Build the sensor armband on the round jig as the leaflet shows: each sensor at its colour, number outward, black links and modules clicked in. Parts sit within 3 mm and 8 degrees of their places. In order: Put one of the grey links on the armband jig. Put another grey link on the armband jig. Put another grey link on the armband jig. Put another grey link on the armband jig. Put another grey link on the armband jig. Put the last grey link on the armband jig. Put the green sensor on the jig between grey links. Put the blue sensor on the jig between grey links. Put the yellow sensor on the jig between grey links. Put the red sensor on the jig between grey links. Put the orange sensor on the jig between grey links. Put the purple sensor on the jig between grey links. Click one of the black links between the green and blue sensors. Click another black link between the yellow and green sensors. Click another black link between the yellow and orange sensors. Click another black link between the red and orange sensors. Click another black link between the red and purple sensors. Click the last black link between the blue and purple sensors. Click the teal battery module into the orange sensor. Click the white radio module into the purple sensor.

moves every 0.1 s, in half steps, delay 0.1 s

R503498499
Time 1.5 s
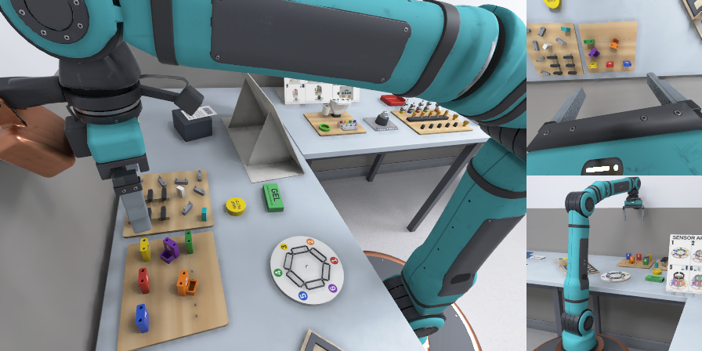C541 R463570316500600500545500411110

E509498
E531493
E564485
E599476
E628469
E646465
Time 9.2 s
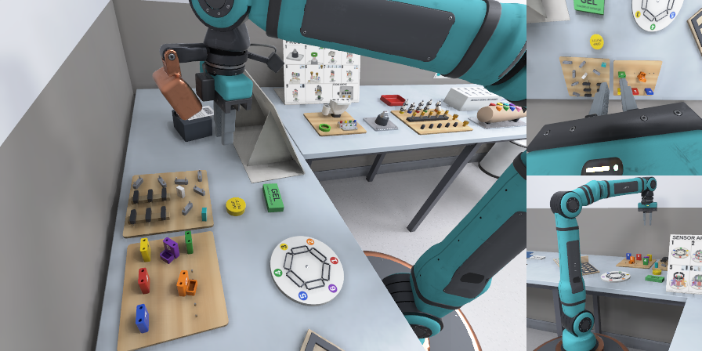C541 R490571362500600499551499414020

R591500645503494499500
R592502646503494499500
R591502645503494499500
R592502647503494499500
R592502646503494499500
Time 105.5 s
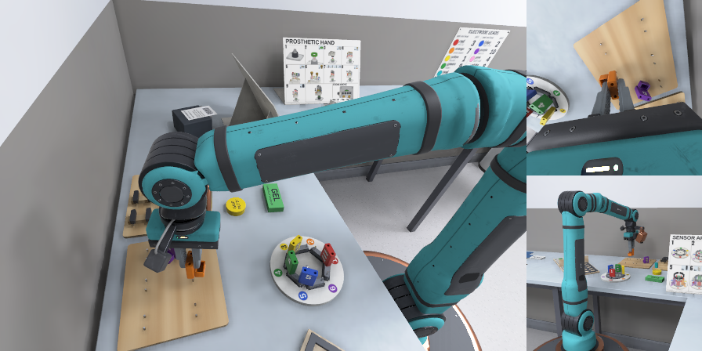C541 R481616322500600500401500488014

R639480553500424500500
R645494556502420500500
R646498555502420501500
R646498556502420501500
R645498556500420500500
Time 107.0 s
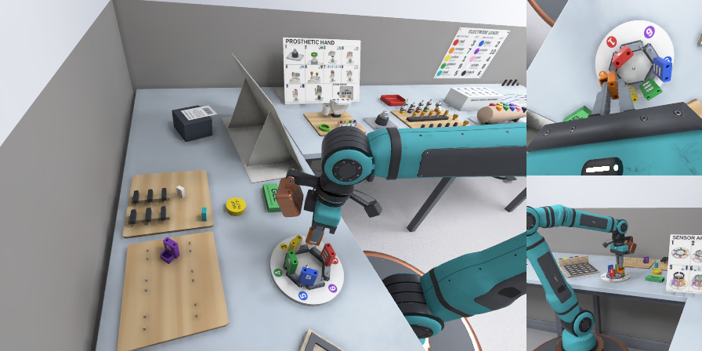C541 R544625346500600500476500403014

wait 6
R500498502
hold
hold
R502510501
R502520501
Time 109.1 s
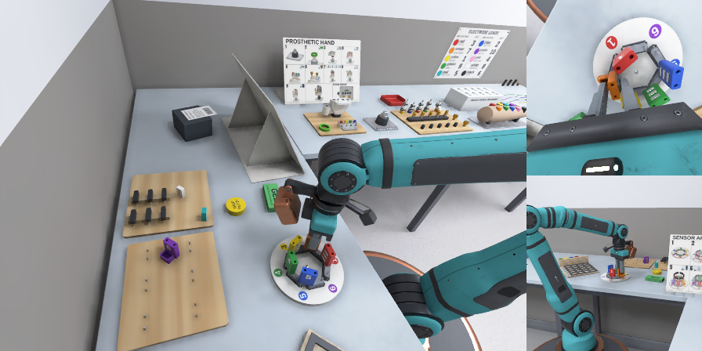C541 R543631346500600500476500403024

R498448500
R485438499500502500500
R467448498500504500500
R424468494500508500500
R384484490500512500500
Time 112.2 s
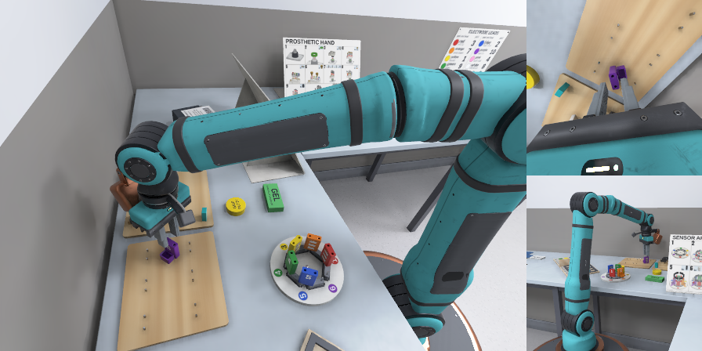C541 R461627339500600500451500413024

R503540498
R502534499
R502520499
R502508499
hold
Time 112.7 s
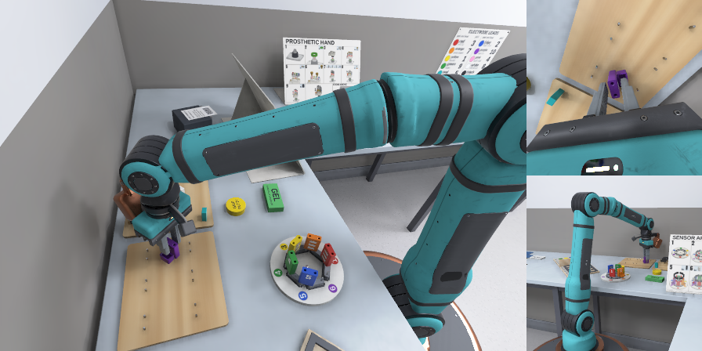C541 R461634339501600500451500413024

R502498499501500502476
hold
hold
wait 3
R504492500
R504468500500498500500
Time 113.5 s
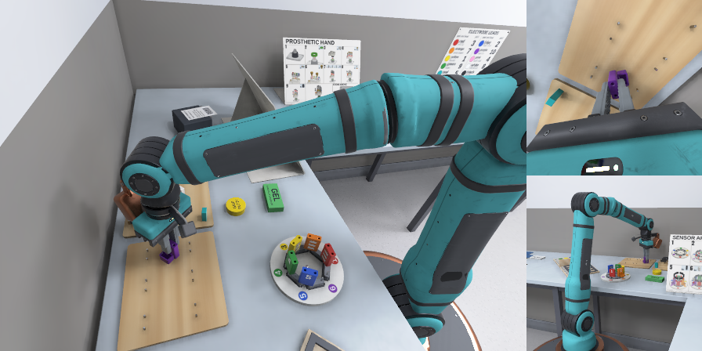C541 R461634339500600500451500413014

R511440499500496500500
R530412497500488500500
R561400491500476500500
R603418486500458500500
R635446481500442500500
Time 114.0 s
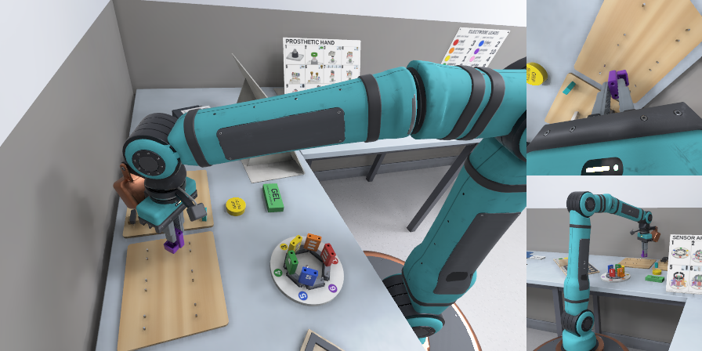C541 R467620338500600500459500409014

R658476478500434500500
R667490477499430498500
R671496478500428498500
R671498477500428498500
R670498477500428500500
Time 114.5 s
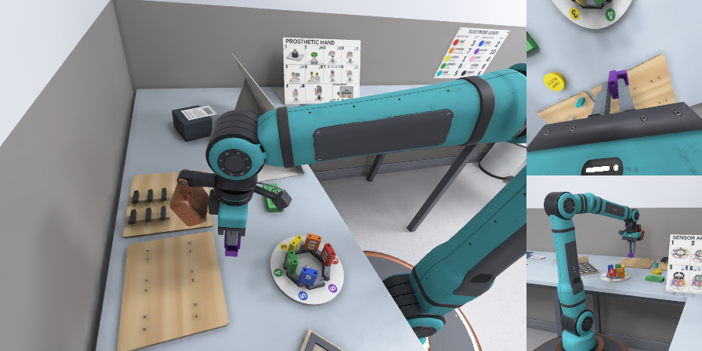C541 R499616334500600500506500400014

R670498478498428500500
R671498477498428500500
R668498477499430497500
R653502479501436498500
R629508484501446498500
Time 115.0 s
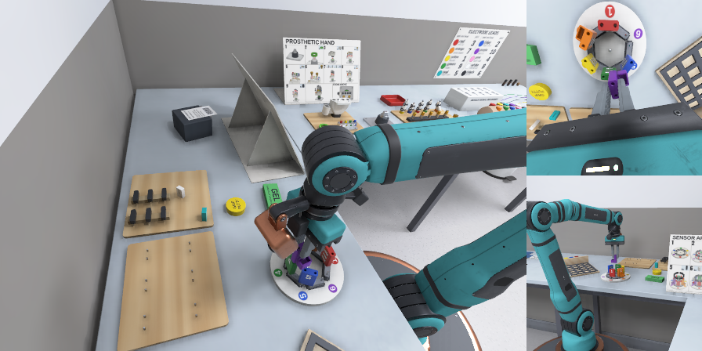C541 R535616329499600500556500417014

R585530488498464499500
R546548495498480499500
R516554498
R503542500
R500524500
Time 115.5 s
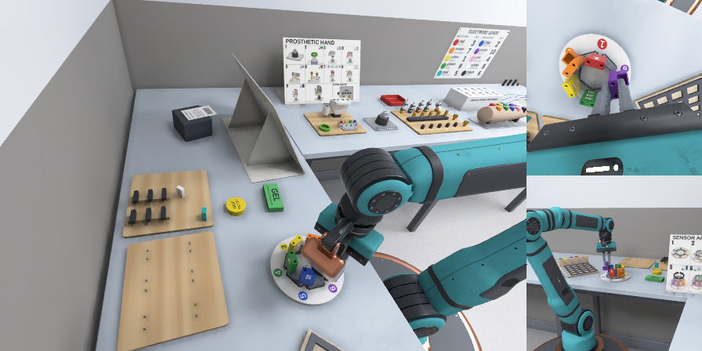C541 R549623327500600500572500431014

R500512500
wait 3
R501498501
hold
R500500503
hold
hold
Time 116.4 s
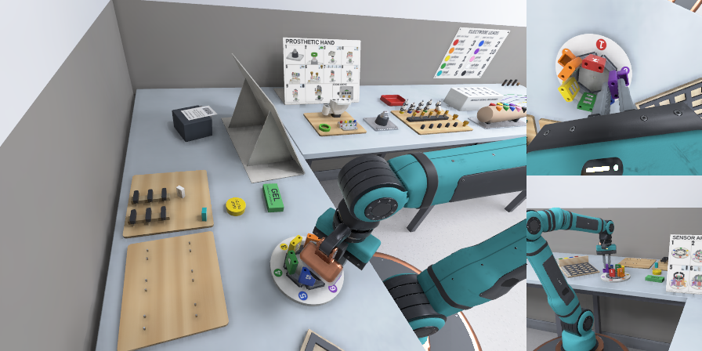C541 R549626327500600500572500431014

hold
R500508503
R499518501
R499526501
R500526500
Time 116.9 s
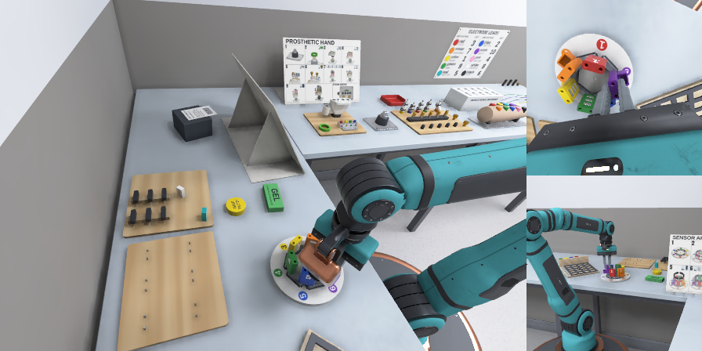C541 R549628327500600500572500431014

R501518501
hold
hold
R501500501500500500515
R500500500500500500510
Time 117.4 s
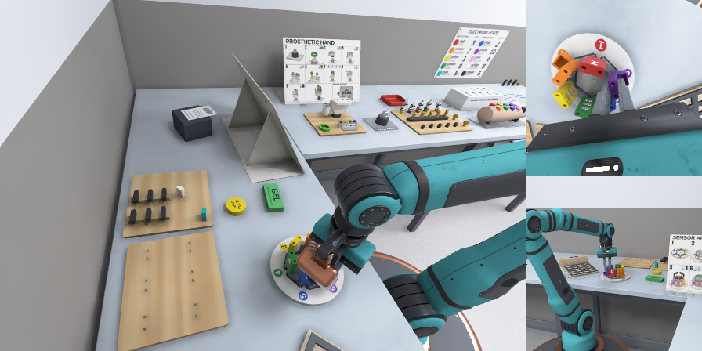C541 R549631327500600500572500431014

R500498500
R500492500
R501472501
R501450501500500500497
R499434501500502500500
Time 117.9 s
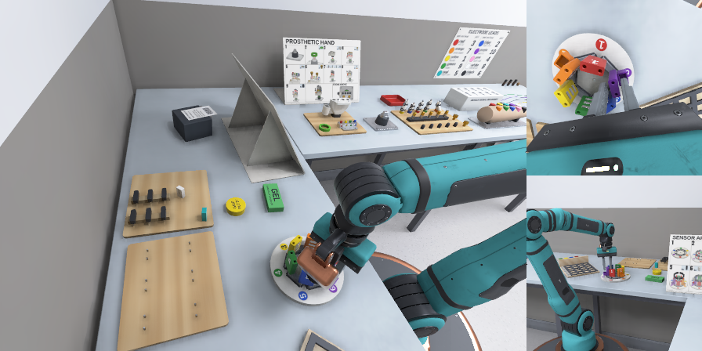C541 R549629327500600500572500431021

R493436504500506500500
R466456514500520500500
R435478525500538500500
R396494539500560500500
R371498550500576500500
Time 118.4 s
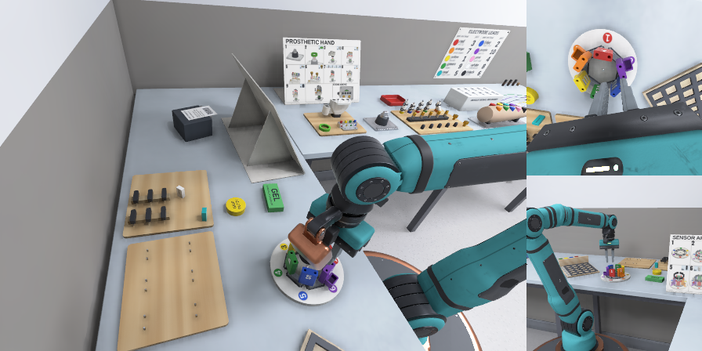C541 R542619330500600500562500421021

R355500556500586500500
R350500557500590500500
R351500558502590501500
R352498559502590500500
R353498559502588500500
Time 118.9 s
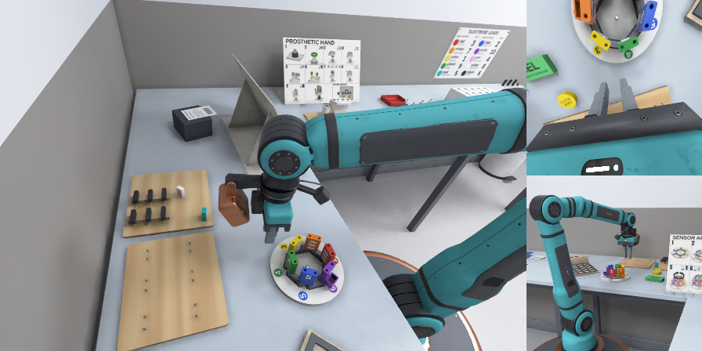C541 R512619341500600499504499400021

R351498557502588500500
R351498556502588502500
R350498556501590502500
R352500556501588502500
R355504555501586502500
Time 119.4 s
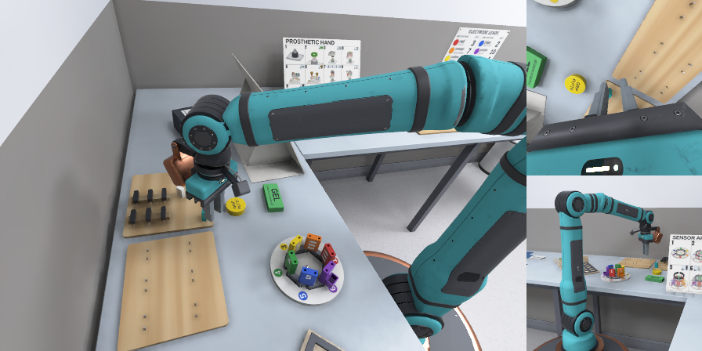C541 R481619353501600499443500418021

R360514553501582502500
R372524548501578501500
R394540540502564501500
R422550530502548501500
R455546516502528501500
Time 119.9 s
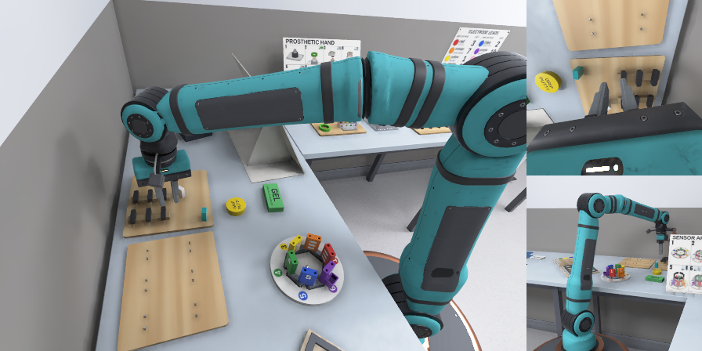C541 R453624364501600500408501461021

R480534507
R496518501499504502500
hold
R503502499
hold
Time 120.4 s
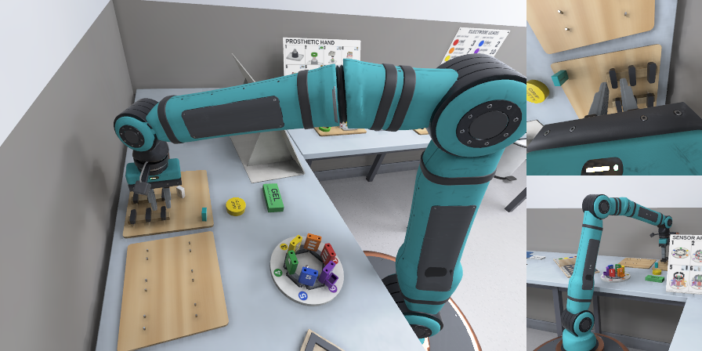C541 R449630365500600500405500470021

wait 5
R503496497
hold
hold
hold
hold
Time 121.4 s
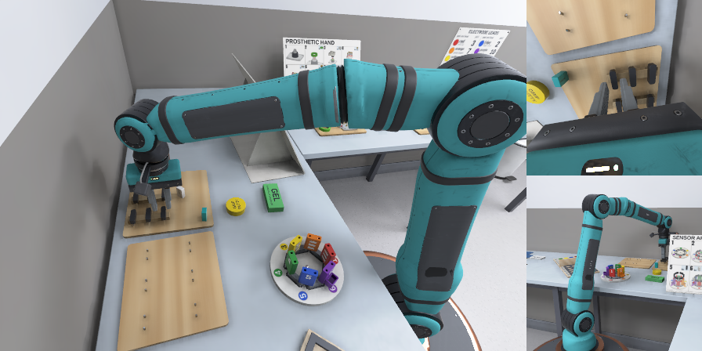C541 R449630365500600500405500469021

R503508499502506501500
R503522499502512501500
R503532499500512500500
R502532499
R502524499
hold
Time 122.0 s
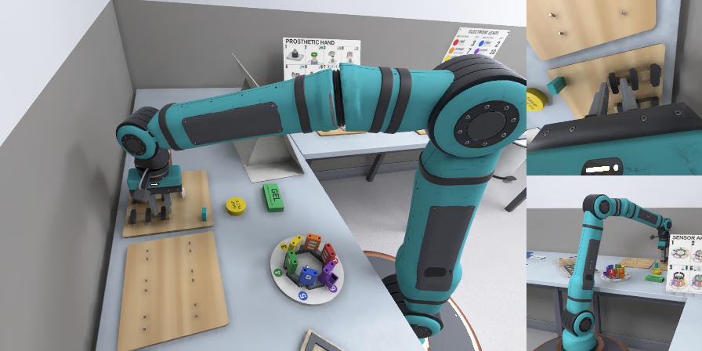C541 R449635365500600500403500475021

R502502499
R502498501502500501479
hold
hold
hold
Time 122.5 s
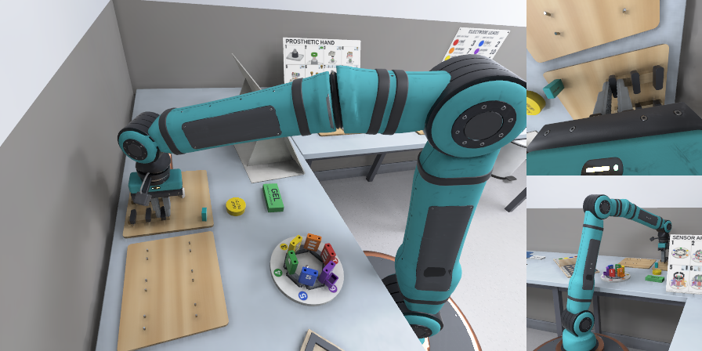C541 R449637365500600500403500475011

R502496499
hold
R502492499
R502470499
R504444499
R516416494500498500500
R535404486500494500500
R568418470500488500500
